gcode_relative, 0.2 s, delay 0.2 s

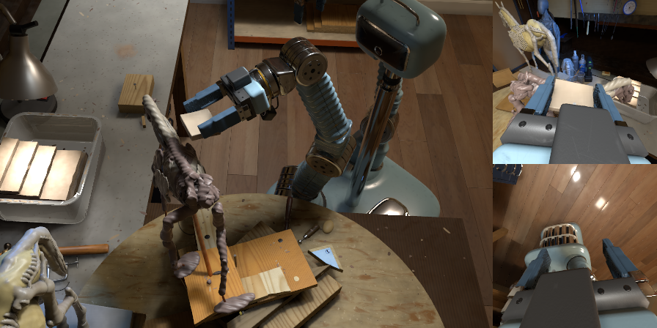R 424 -203 917, 0 0 -100, 0 -100 0, 94. L 44 548 1248, 25 94 -23, 93 -30 -20, 70. Camera -478 920 1933, 44 -42 -79, -67 -74 2

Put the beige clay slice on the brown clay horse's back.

T2 G91 G1 X-4.9 Y19.4 Z-2.2 A0.3 B0.8 C-0.3 S68.3
